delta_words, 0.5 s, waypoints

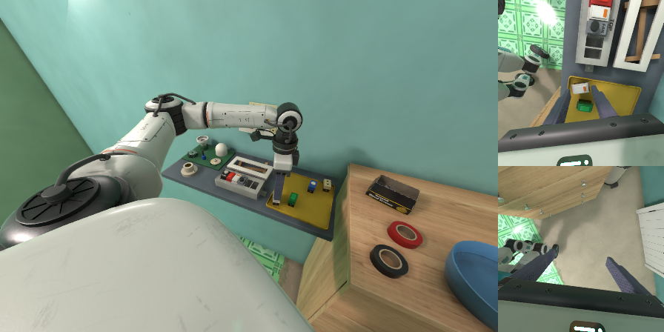R 503 279 -363, 0 100 0, 60 0 -80, 128. L 99 419 403, 0 100 0, 17 0 99, 52. Base. Head 53 38. Camera 1343, 0 61 79, 100 0 0

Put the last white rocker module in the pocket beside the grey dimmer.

L down 23 tipaway 0 close 40 B500500500 E500500
